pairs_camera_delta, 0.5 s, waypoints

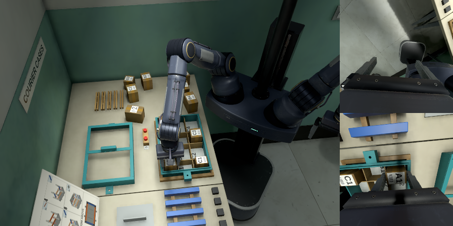R 2 219 1236, 1 67 74, -99 9 -7, 56. L 568 104 1018, 1 67 74, -84 -40 37, 110. Base. Camera 1135, 0 -67 -74

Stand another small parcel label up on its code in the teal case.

R: position x=-2 y=-20 z=-16 rotation rx=+0.1 ry=+0.0 rz=-0.1 grip=+1 | L: position x=+0 y=+0 z=+0 rotation rx=-0.1 ry=+0.0 rz=+0.0 | base forward=+0 left=+0 turn_left=+0.0
